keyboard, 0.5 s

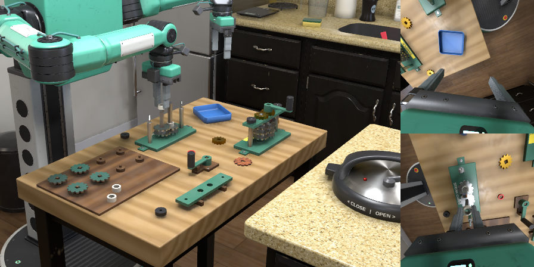R -105 579 1559, 1 100 0, 81 0 -59, 21. L 77 496 1853, 0 100 -2, -31 2 95, 110. Base. Camera 699, 1 40 92, 100 -1 0

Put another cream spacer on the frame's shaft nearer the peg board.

R> f38 x8
